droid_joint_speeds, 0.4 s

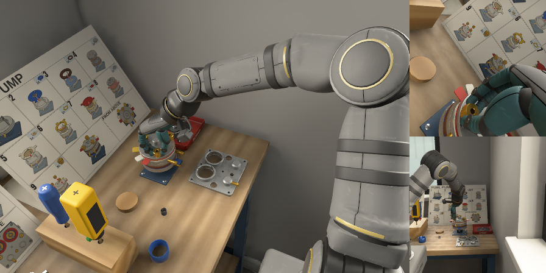R joints -94 -39 -119 105 -13 28 -41, 477 -204 106, -1 -1 -100, 97 22 -1, 11, tips 12 27 104, 19 51 105, 5 51 105. Torso joints 573. Base. Camera 143 204 638, 33 -64 -69, -90 -43 -3

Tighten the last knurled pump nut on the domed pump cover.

[-0.66, 0.47, -0.70, 0.20, -0.04, -0.33, 1.01, 1.00, 0.000, 0.000, 0.000, 0.000, 0.000, 0.000, 0.000, 0.000, 0.000, 0.000, 0.000, 0.000, 0.000]
